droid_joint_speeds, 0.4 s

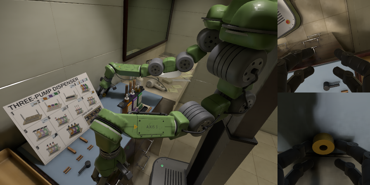R joints 0 35 23 27 155 73 82, 736 -210 34, 38 -7 -92, 18 98 0, 37, tips 19 -26 146, 18 27 146, -18 27 146, -18 -27 146. L joints 35 -30 90 48 52 -137 -106, 393 417 132, 0 0 -100, 53 85 0, 33, tips 18 25 147, 18 -25 146, -18 -25 147, -18 25 146. Torso joints 762. Base. Camera 281 658 650, 15 -84 -52, -97 -23 8

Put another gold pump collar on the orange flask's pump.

[0.00, 0.00, 0.00, 0.00, 0.00, 0.00, 0.00, 0.88, 0.000, 0.046, -0.014, 0.000, -0.064, -0.022, 0.000, -0.062, -0.021, 0.000, 0.062, -0.021, 0.00, 0.00, 0.00, 0.00, 0.00, 0.00, 0.00, 0.73, 0.000, 0.000, 0.000, 0.000, 0.000, 0.000, 0.000, 0.000, 0.000, 0.000, 0.000, 0.000, 0.000, 0.000, 0.000, 0.000]
